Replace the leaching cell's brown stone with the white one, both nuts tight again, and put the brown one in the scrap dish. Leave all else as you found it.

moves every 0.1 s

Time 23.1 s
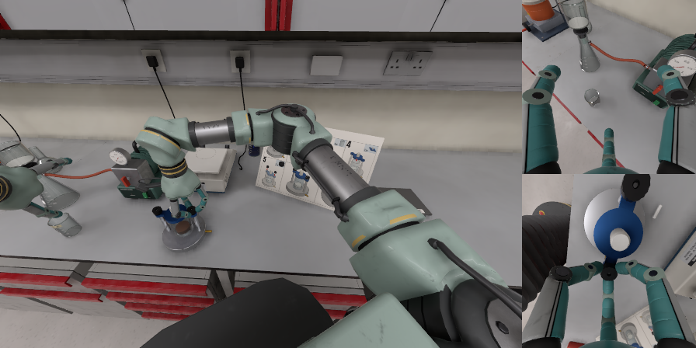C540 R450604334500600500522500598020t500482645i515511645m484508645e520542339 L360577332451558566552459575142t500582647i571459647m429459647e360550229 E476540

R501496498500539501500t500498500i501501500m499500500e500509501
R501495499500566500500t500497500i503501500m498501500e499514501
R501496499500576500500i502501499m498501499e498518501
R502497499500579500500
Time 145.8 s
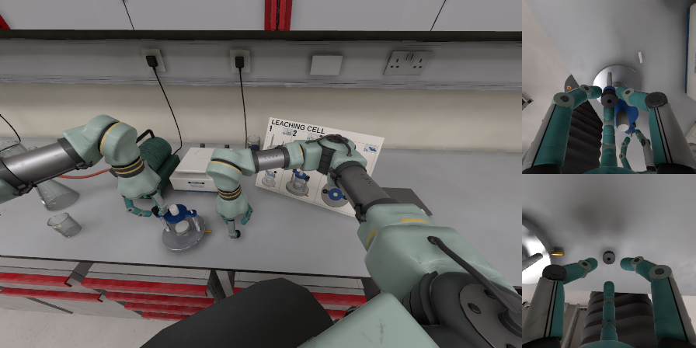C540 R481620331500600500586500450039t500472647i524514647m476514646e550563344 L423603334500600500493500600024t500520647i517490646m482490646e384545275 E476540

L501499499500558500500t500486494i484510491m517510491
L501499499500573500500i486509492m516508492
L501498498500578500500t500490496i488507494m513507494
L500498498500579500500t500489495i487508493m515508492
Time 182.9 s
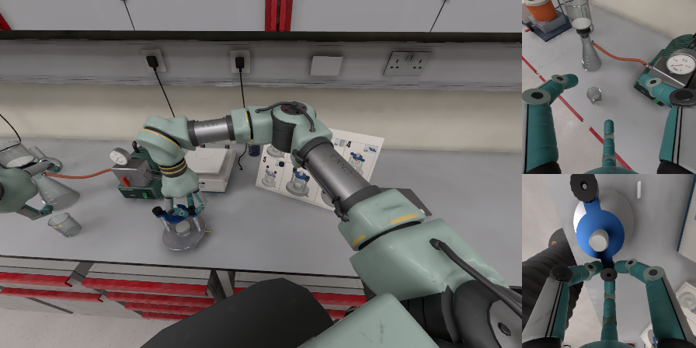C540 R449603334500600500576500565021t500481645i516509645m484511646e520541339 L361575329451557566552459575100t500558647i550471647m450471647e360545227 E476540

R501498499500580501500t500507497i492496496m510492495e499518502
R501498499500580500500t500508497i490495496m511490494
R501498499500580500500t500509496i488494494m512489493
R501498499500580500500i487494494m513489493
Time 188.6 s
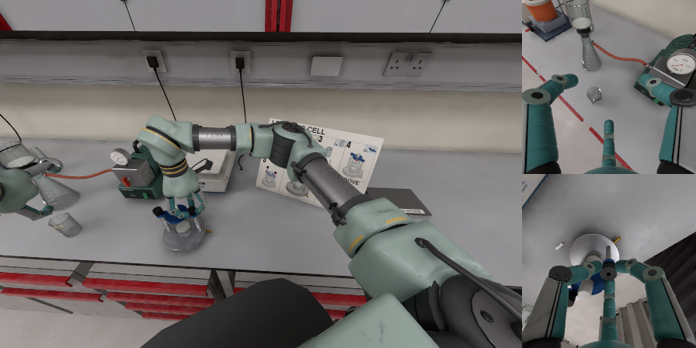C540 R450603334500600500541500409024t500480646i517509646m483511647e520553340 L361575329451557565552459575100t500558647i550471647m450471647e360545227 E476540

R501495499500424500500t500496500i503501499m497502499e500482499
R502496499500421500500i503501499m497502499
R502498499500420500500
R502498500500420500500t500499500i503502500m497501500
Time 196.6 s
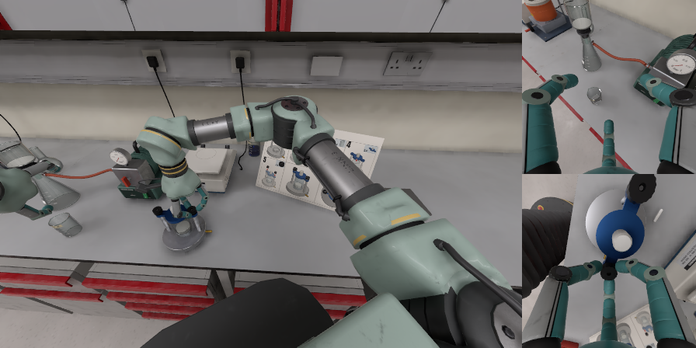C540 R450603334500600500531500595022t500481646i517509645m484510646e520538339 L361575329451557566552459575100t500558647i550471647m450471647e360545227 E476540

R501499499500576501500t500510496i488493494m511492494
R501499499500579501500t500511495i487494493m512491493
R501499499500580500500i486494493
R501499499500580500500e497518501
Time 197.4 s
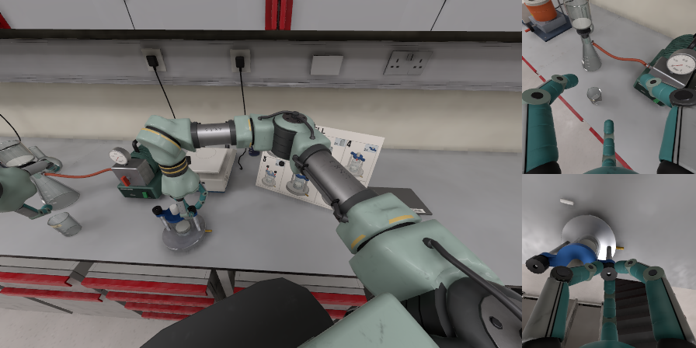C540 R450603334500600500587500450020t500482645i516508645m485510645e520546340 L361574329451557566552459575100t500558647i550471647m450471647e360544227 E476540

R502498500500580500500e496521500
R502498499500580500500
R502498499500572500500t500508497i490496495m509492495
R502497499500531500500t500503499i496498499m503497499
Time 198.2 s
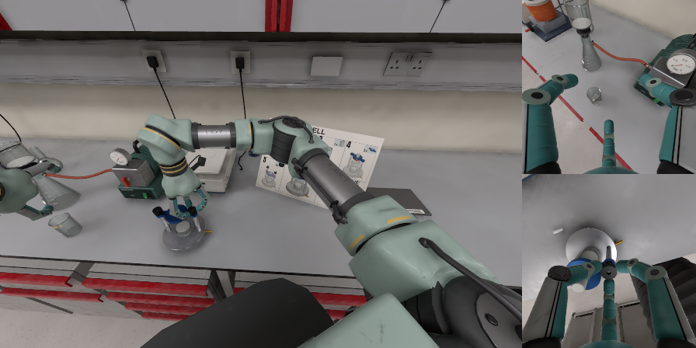C540 R450603334500600500568500426026t500479645i518510645m482511645e520550340 L361575329451557566552459575100t500558647i550471647m450471647e360545227 E476540

R501501499500420500500t500502501i498500501m502499501e500488499
R502502499500420500500t500502500i498499500m502498500
R502502499500424500500t500506498i492496497m508495497
R502501499500445501500t500500501i500500501m499500500
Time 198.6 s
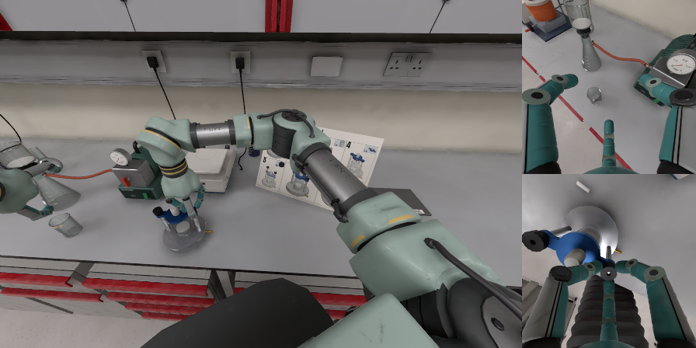C540 R450604334500600500600500504022t500481645i516509645m484509645e520545340 L361575329451557566552459575100t500558647i550471647m450471647e360545227 E476540

R502500499500469501500t500504499i496498499m505497498
Rt500508497i491494496m511495496
R502499500500496500500t500512494i486491492m515493492
Rm514494493
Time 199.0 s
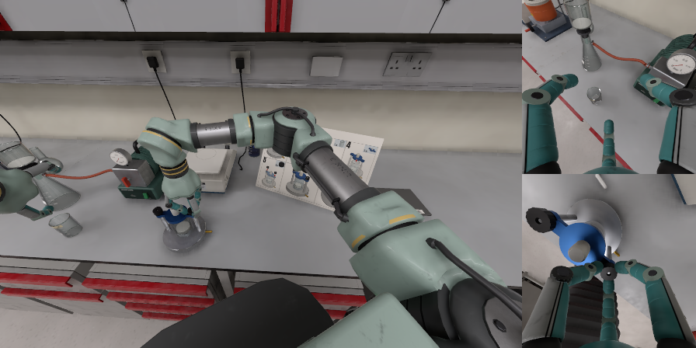C540 R450604334500600500598500522020t500482645i515509645m485508645e520544340 L361575329451557566552459575100t500558647i550471647m450471647e360545227 E476540

hold
hold
R501498499500525500500t500516492i480487488m521490488
R501498499500550500500t500520489i476485483m525487484
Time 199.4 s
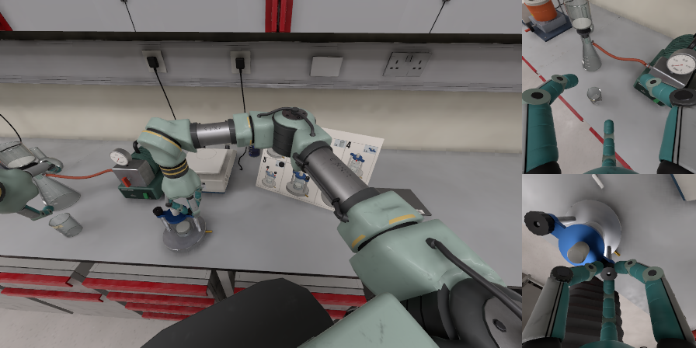C540 R450604334500600500599500511019t500482645i515508645m486509645e520544340 L361575329451557566552459575100t500558647i550471647m450471647e360545227 E476540

R501499499500570500500
R501499500500577500500t500518491i478488486m521488487e497519500
R502498500500579500500t500519490i476487484m522487485
R502498500500580500500t500520489i475486483m523486484
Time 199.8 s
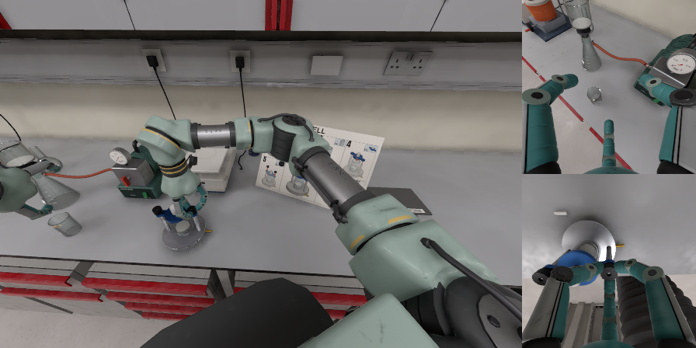C540 R450603334500600500574500433018t500483645i516508645m486509645e520548340 L361574329451557566552459575100t500558647i550471647m450471647e360544227 E476540

R502498500500581500500
R502498500500573500500t500515492i480489488m518489489
R502497499500533500500t500505498i493496497m507496497
R502496499500487500500t500499500i501500500m499500500e497497499
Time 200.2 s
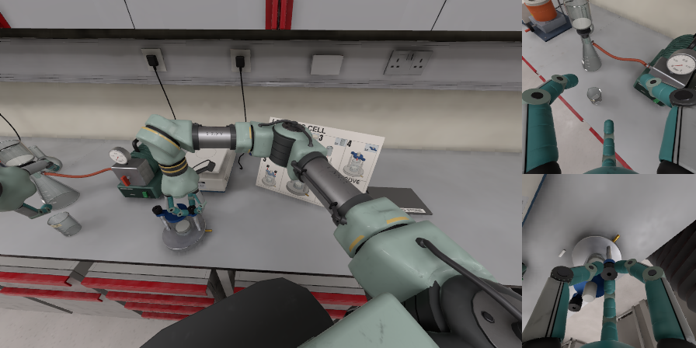C540 R450602334500600500518500402020t500482645i516508646m485510645e520552340 L361574329451557566552459575100t500558647i550471647m450471647e360544227 E476540

R502496499500450500500t500498500i502501500m498501500e498489499
R502496499501434500500t500497500i503501500m498502500e499484499
R502496499501429501500t500497500i503501500m498502500e499482499
R502496499500428500500e500484499
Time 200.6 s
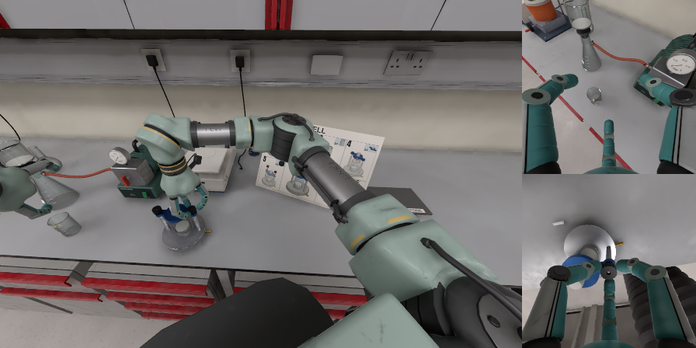C540 R450602334500600500577500436027t500478646i519510646m482511646e520548340 L361574329451557566552459575100t500558647i550471647m450471647e360544227 E476540

R502497499500427500500t500498500i502501500m498501500
R501498500500427500500t500497500i502502500m497501500
R501499500500427500500t500497501i502502501m497501501
R501500499500427500500m497501501
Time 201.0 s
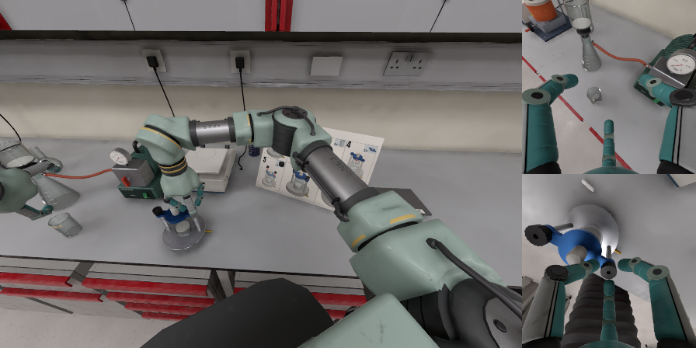C540 R450602334500600500599500512033t500475646i521512646m479512646e520543340 L361575329451557565552459575100t500558647i550471647m450471647e360545227 E476540

R502500499500427500500
R502501499500427500500i501501500
R502501499500427500500e498492498
R502501499500427500500t500504500i496498500m504498500
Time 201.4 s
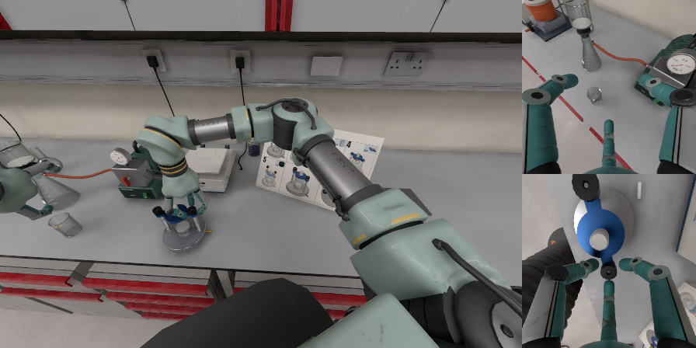C540 R450603334500600500559500580035t500475647i522513646m478513647e520539339 L361575329451557566552459575100t500558647i550471647m450471647e360545227 E476540

R501501499500427500500t500505500m504497500
R501500500500431500500t500505500m504497500
R501500500500449500500t500501500i499499500m501499500
R502499499500475500500t500506498i493496497m507496497
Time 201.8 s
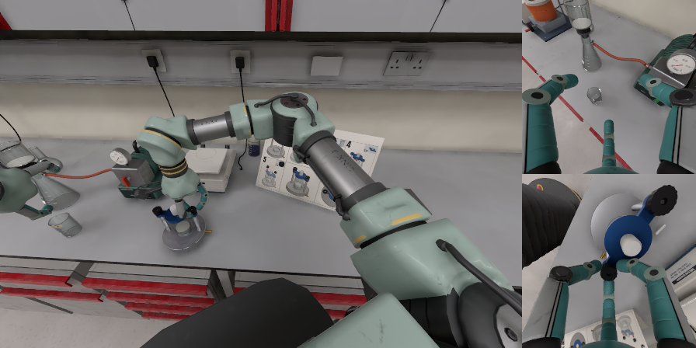C540 R450604334500600500494500600026t500479647i518510647m482510647e520536339 L361575329451557566552459575100t500558647i550471647m450471647e360545227 E476540

R502499499500510500500t500513494i484491491m516491491
R502498499500540500500t500520489i475486484m525486484e500511502
R502498499500559501500t500522488i473485482m526484482
R502498500500567501500
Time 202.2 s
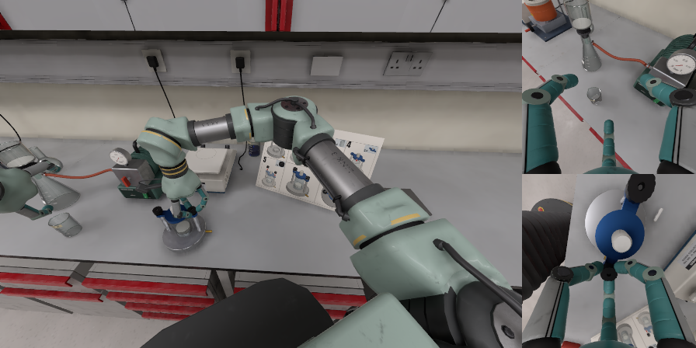C540 R450604334500600500533500594019t500482645i515508645m485509645e520538339 L361575329451557566552459575100t500558647i550471647m450471647e360545227 E476540

R502498499500569501500t500520489
R502498499500569500500i475486483
R502498499500570500500
R502498499500568500500
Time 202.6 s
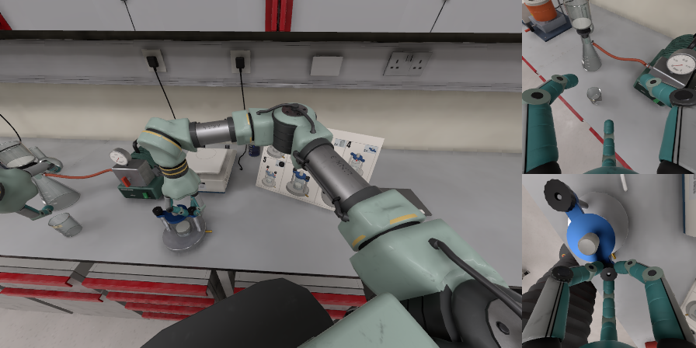C540 R450604334500600500589500545019t500482645i515508645m485508645e520542340 L361575329451557566552459575100t500558647i550471647m450471647e360545227 E476540

R501498499500560500500
R502499499500549500500
R501499499500542500500
R502499499500538500500
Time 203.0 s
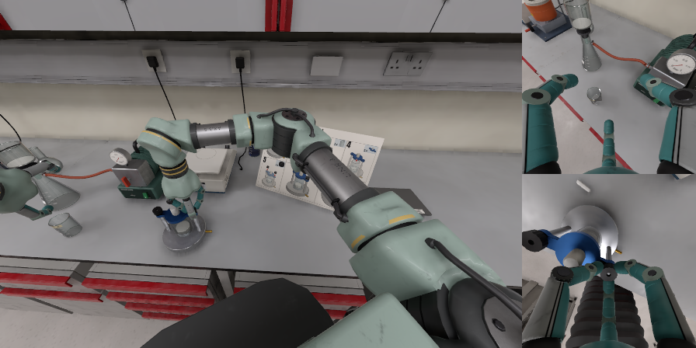C540 R450604334500600500599500490019t500482645i515508645m485508645e520544340 L361575329451557566552459575100t500558647i550471647m450471647e360545227 E476540

R502499499500537500500
R502499499500536501500e499512501
R502499499500536500500
R502498500500536500500
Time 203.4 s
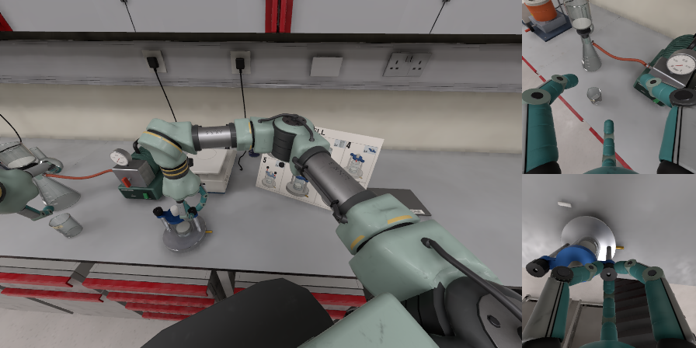C540 R450605334500600500587500451019t500482645i515508645m485508645e520548340 L361576329451557566552459575100t500558647i550471647m450471647e360545227 E476540

R501499500500536500500
R501498500500536500500
R502498499500536500500
R502498499500537500500
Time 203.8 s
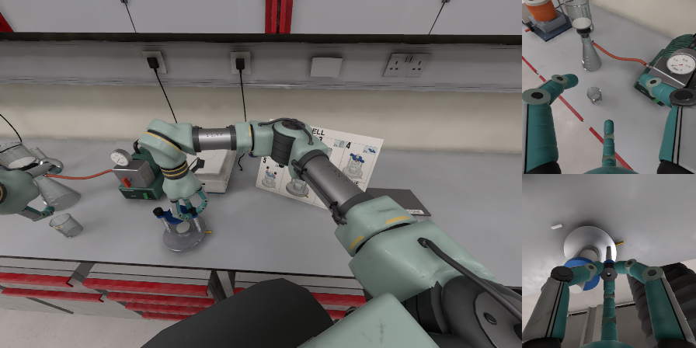C540 R450605334500600500561500421019t500482645i515508645m485509645e520551340 L361576329451557566552459575100t500558647i550471647m450471647e360545227 E476540

R502499500500537500500
R502499500500537500500
R502498500500536500500
R502498499500535500500i473489483m523482483e498511499
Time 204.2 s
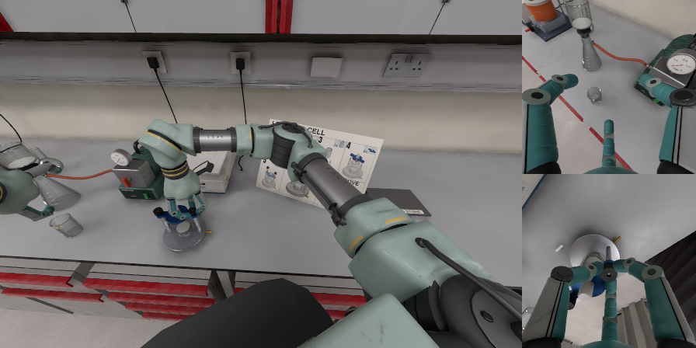C540 R450605334500600500525500403019t500483645i516505645m487512645e520553340 L361576329451557566552459575100t500558647i550471647m450471647e360545227 E476540

R502498499500529500500
R501498499500522500500t500520489i472492484m521478483
R501498500500516500500
R502498499500513500500i471494483m520476482
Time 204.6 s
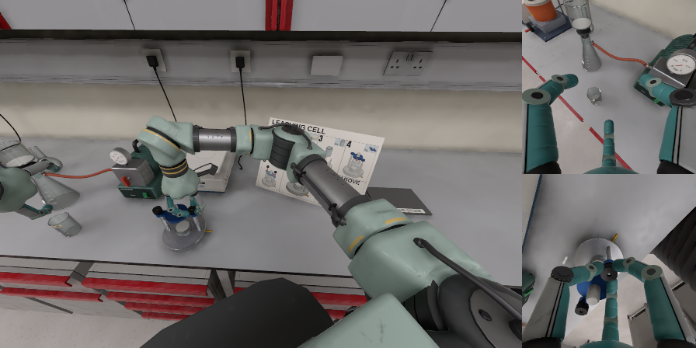C540 R450604334500600500500500400019t500483645i517505645m488513645e520554340 L361575329451557566552459575100t500558647i550471647m450471647e360544227 E476540

R502498499501512500500
R502498499501512500500
R502498499500509500500i470495483m519475482
R502499499500499500500
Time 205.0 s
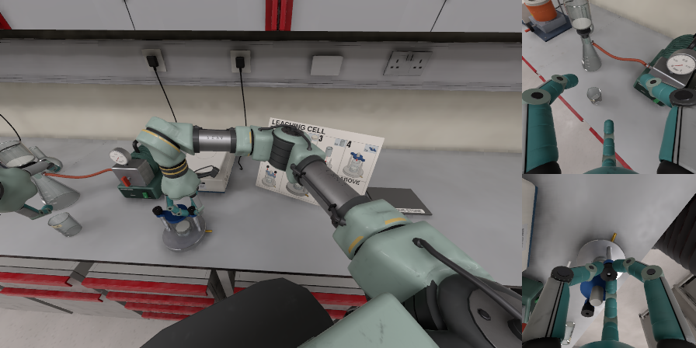C540 R450604334500600500489500401018t500483645i516505645m487511645e519555340 L361575329451557566552459575100t500558647i550471647m450471647e360544227 E476540

hold
hold
hold
hold
R501498500t500516492i480492488m519485487
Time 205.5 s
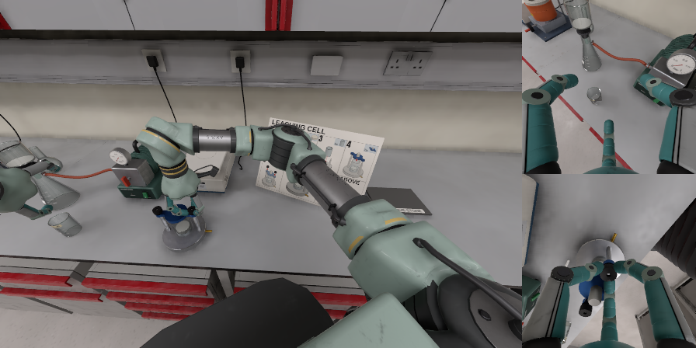C540 R450604334500600500493500400019t500482645i515507645m486510645e519555340 L361575329451557566552459575100t500558647i550471647m450471647e360544227 E476540

Rt500505498i492498497m506493497
Rt500499500i501500500m499500500
R502496499t500498500i501501500m498500500
R502486499t500498500i501501500m498501500
R502474499
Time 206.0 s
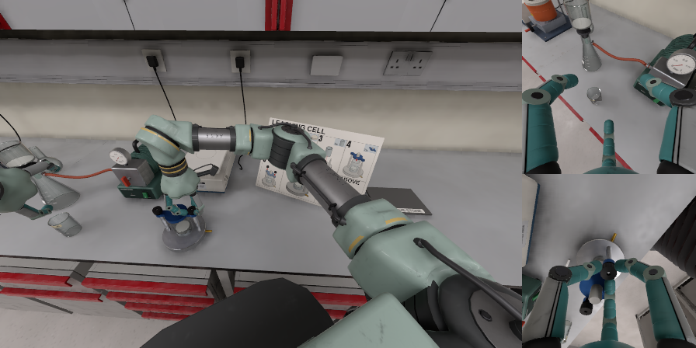C540 R450602334500600500493500400024t500480646i518508646m483512646e519554340 L361575329451557565552459575100t500558647i550471647m450471647e360544227 E476540

R501464499
R503462500500498501500t500496500i504503500m497501500
R509471503501493504500t500487501i512508501m488506501
R518482510503484508500t500479501i519512501m481510501
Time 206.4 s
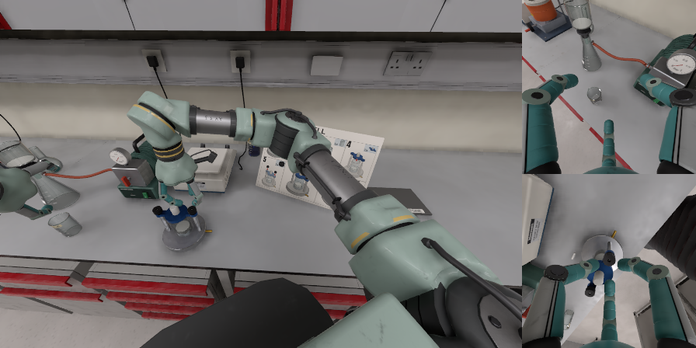C540 R451591335498600501497501400039t500472646i524512646m477514646e520546340 L361575329451557566552459575100t500558647i550471647m450471647e360545227 E476540

R535491519507470515500t500474501i523515501m476513501
R551493527513456522500t500475500i523514500m476513500
R566491531521447524500i516510500e610524513
R574487531530443524500
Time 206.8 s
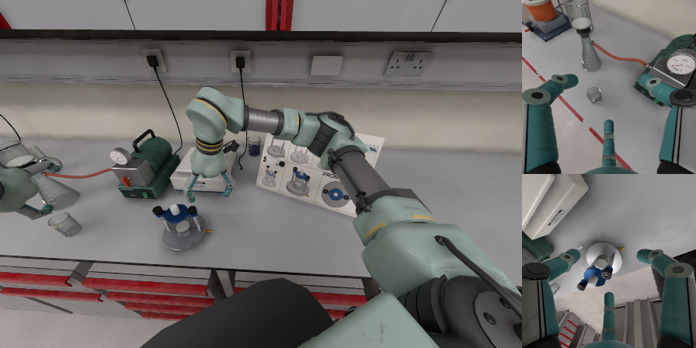C540 R466589343473596510541520411095t500444647i548527647m452528647e544550345 L361575329451557566552459575100t500558647i550471647m450471647e360544227 E476540

R578484527539444519500t500497500
R579481522547446514500
R579479516553450506500t500499500
R577478510557453499500
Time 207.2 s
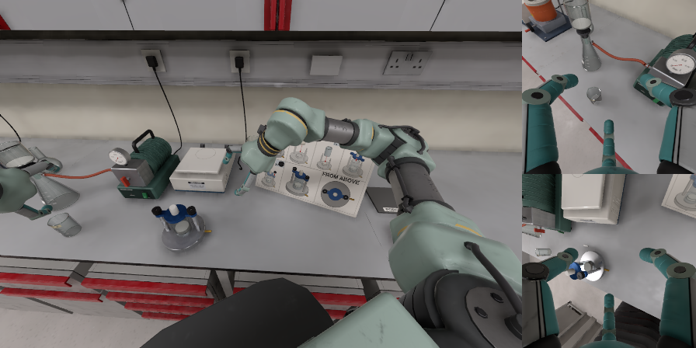C540 R490583351447579532573561470099t500442647i550529647m450529647e584555338 L360575329451557566552459575100t500558647i550471647m450471647e359545226 E476540

R572477504558457493500
R564478499556462488500
R550482496546471488500
R535486495534479489500
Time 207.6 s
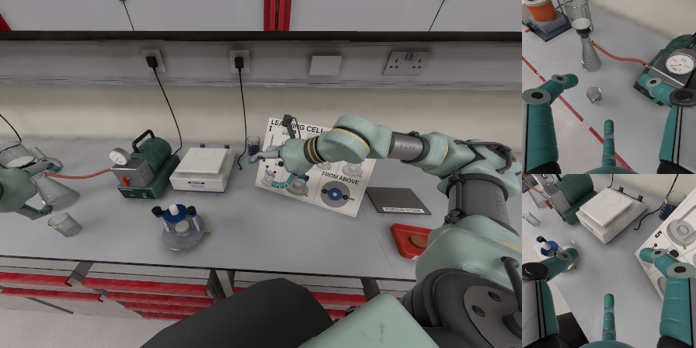C540 R509576352438561550579550536099t500442647i550529647m450529647e612554320 L360574329451557566552459575100t500558647i550471647m450471647e359545227 E476540

R520492497520488493500
hold
R503498499
hold
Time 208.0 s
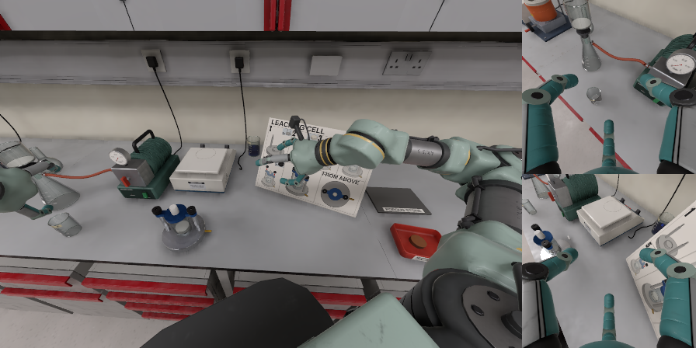C540 R513574352437557553578541548099t500442647i550529647m450529647e618553313 L360575329451557565552459575100t500558647i550471647m450471647e359545227 E476540

hold
hold
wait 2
R499499499
hold
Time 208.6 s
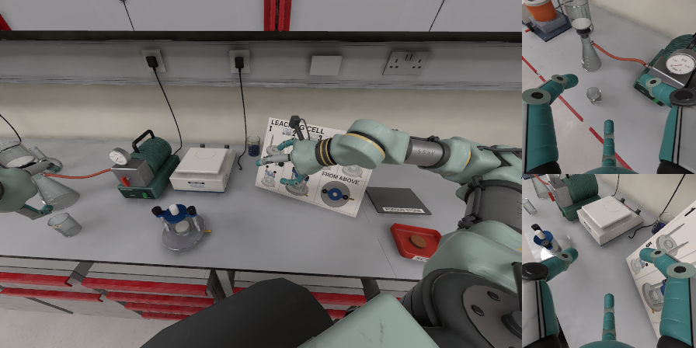C540 R512574352437557553578541548099t500442647i550529647m450529647e618553313 L360575329451557566552459575100t500558647i550471647m450471647e359545227 E476540

hold
hold
hold
hold
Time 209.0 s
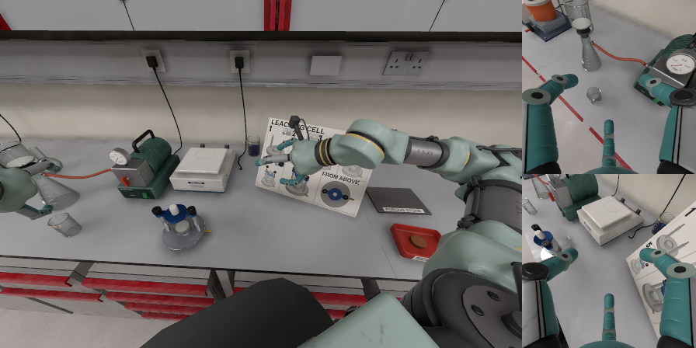C540 R512574352437557553578541548099t500442647i550529647m450529647e618553313 L360575329451557565552459575100t500558647i550471647m450471647e359545227 E476540

hold
hold
R500499499
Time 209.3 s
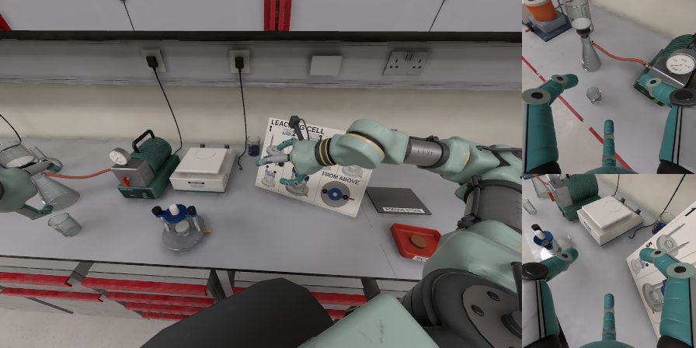C540 R512574352437557553578541548099t500442647i550529647m450529647e618553313 L360575329451557566552459575100t500558647i550471647m450471647e359545227 E476540

done
